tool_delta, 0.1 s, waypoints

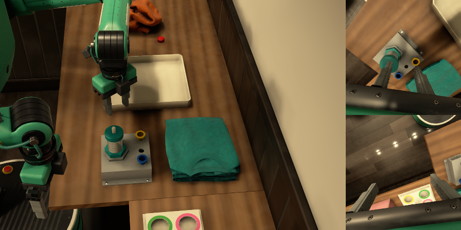R -236 810 558, 0 100 0, 11 0 99, 110. L -126 883 887, 1 100 0, 74 0 67, 46. Base. Camera 1077, 2 72 70, 100 -3 0

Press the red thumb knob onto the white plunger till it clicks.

R500500500500500500500 L548565496500500496500 B500500500
